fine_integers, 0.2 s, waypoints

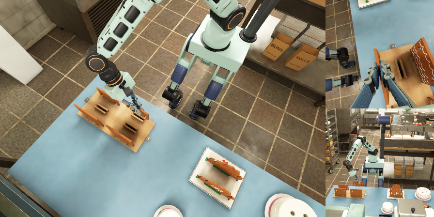R 514 -150 131, 2 48 -88, 100 -5 0, 6. Base. Camera 729 46 819, -36 -14 -92, -48 88 5
51383,-14990,13075,-19967,-18920,-5099,575,0,0,0

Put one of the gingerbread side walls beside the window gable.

52545,-13651,14575,-20556,-18723,-5813,0,1,-12,0
